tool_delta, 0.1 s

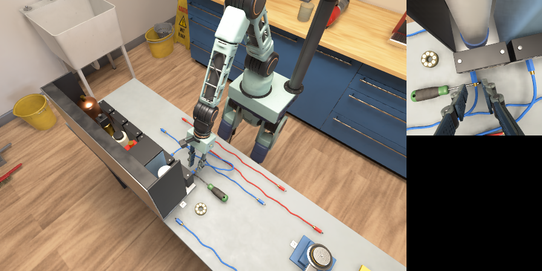R -49 881 463, -17 96 -21, -78 0 63, 32. Base. Camera 976, -2 82 57, 100 2 0

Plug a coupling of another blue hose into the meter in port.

R485486474505500482500
